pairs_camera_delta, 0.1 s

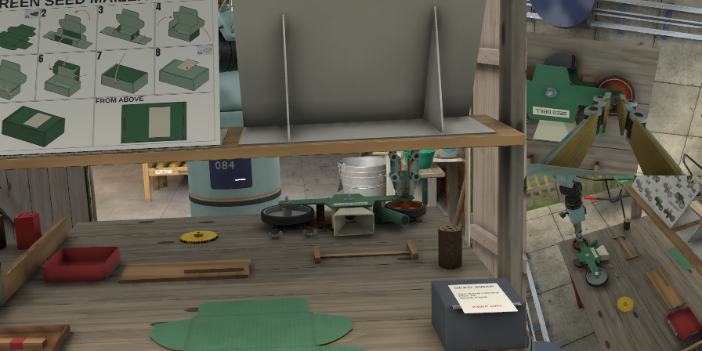R 340 23 1866, 6 98 21, 100 -5 -5, 15. Camera 1363, -5 -98 -21

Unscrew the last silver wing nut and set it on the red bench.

position x=+0 y=+0 z=+0 rotation rx=-1.1 ry=-19.5 rz=-4.1 grip=-14
